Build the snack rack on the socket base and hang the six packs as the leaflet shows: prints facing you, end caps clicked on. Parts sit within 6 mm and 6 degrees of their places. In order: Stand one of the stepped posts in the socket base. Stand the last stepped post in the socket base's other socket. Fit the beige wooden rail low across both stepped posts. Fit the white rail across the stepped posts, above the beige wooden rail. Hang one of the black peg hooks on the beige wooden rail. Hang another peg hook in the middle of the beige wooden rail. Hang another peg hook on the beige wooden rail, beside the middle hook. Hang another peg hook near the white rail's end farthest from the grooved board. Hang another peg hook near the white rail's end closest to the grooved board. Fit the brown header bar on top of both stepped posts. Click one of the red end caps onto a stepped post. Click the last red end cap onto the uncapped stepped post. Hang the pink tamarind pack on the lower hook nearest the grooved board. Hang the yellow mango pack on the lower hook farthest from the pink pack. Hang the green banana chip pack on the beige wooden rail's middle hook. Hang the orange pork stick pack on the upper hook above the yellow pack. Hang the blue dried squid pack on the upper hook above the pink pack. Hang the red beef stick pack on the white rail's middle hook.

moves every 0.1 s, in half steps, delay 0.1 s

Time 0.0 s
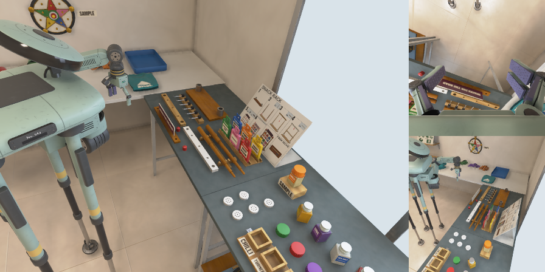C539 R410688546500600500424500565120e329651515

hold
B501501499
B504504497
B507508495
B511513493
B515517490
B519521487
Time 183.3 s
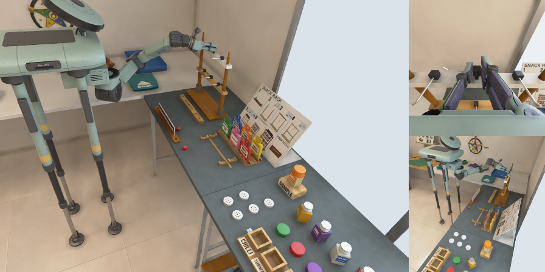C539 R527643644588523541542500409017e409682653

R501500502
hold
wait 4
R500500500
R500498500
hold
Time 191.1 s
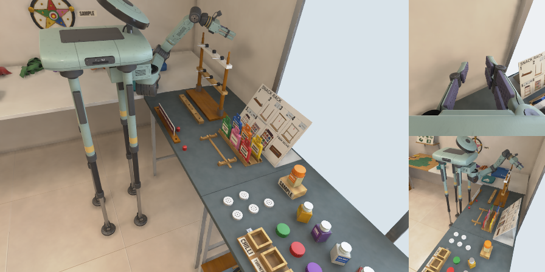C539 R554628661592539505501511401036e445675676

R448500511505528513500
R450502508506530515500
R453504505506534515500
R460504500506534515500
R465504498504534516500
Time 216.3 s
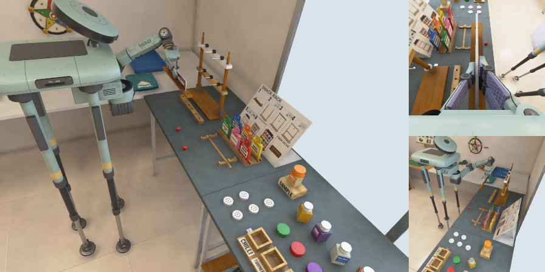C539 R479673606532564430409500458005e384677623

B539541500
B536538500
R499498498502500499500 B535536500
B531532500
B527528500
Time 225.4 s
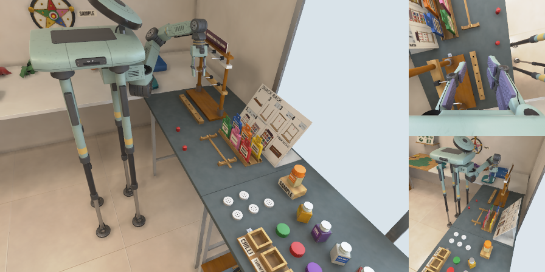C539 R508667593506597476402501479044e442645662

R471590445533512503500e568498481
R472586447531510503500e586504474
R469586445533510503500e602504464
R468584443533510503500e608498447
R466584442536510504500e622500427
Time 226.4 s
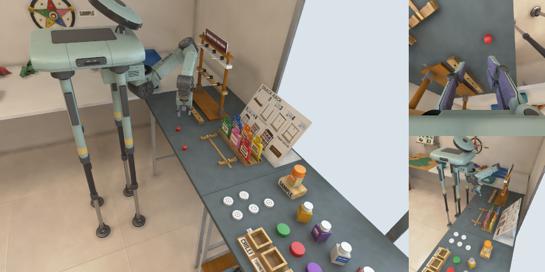C539 R490713563502592539400502500044e495645629

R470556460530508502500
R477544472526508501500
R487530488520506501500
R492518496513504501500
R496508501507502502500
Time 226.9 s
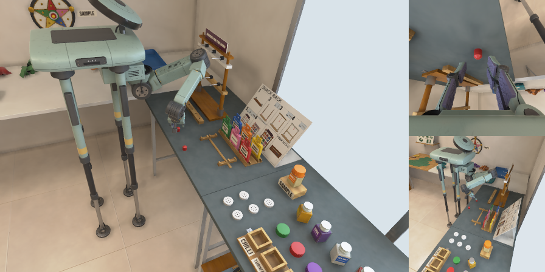C539 R484727554505578562400500508044e509647596

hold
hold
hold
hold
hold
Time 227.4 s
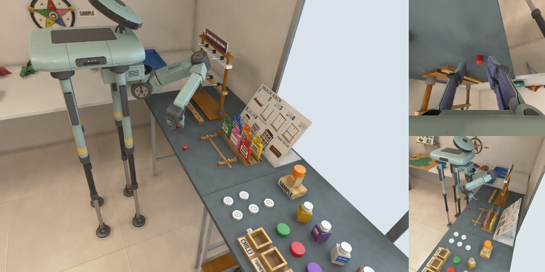C539 R483728554505576564400499509044e510648593

hold
R500500504502500499500
R496498508504500500500
R494498513508500499500
R492500514510500498500
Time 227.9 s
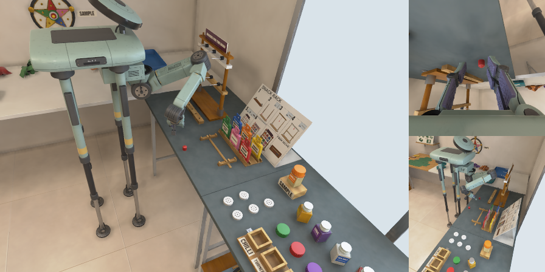C539 R483728555505576565400500509044e510648593

R497504514510500498500
R498506511
R500504506502500499500
hold
R500500500
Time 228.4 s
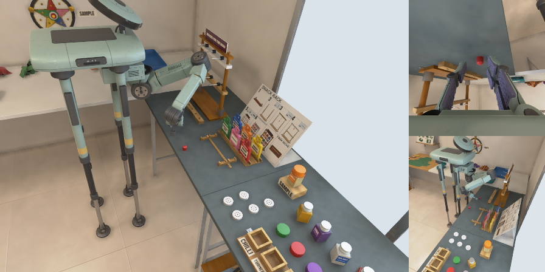C539 R482729558506571570400500509044e510648591

hold
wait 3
R503496507498496501500
R506490517496490500500
R510484533493482498500
R512480543489476500500e477500594
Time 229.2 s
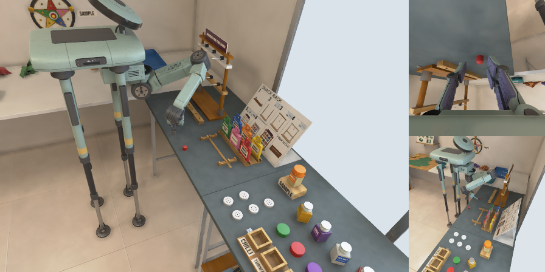C539 R483728560504572569400500505044e509647595

R510484545487470499500e478522608
R508492540484468497500e474522602
R504498528484466497500
R501502519486466497500
R499508515486470497500
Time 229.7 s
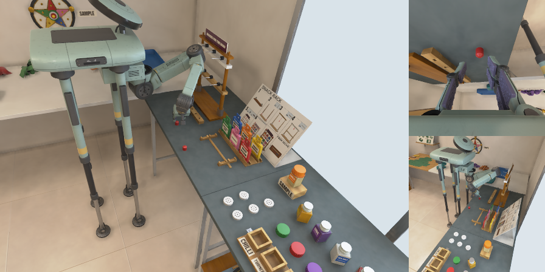C539 R485724570488581558402501478044e502649620

R498510511488474496500
R498510507490480497500
R498508505493488498500
R499504503497494499500
hold
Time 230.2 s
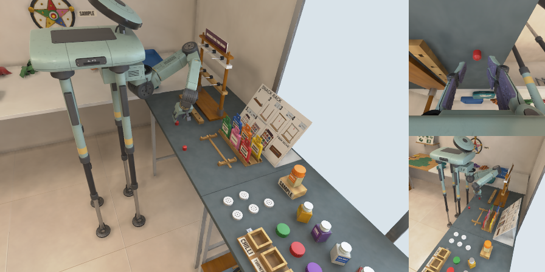C539 R485726572479586546409500459044e496651632

R500500500
hold
hold
hold
hold
R496512508
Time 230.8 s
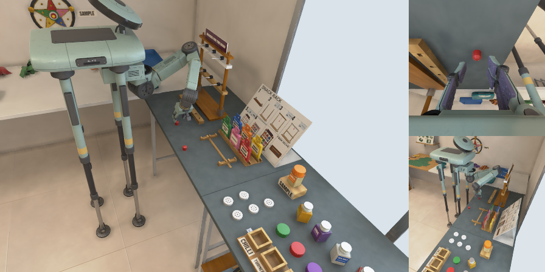C539 R484727573479586545410500457044e496651632

R491526516
R489534521
R491534521
R492532518
R493528515
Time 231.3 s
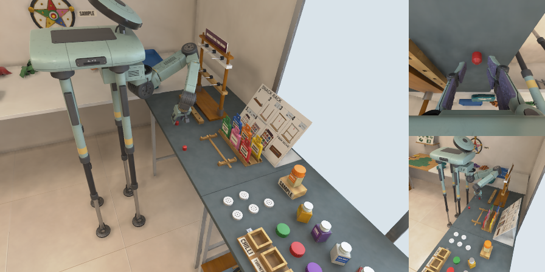C539 R482734577479586546410500457044e495654635

R494524513
R495518510
R498510505
hold
hold
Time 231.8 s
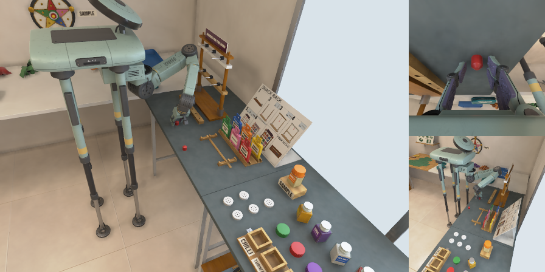C539 R481739580479586545410500457044e495656637

hold
R500500500500502500460
R500500500500502500460
R500500500500500500460
R500500500500500500460
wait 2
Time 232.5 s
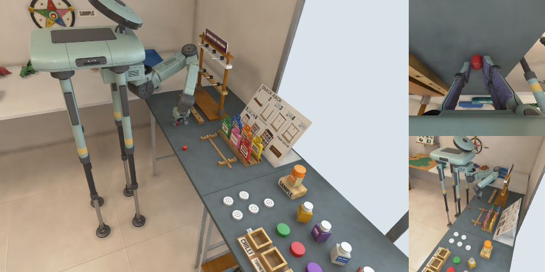C539 R481739580479587546409500458025e495656637

hold
hold
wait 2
R500486500
R500470500499498498500
R503450501498490494500
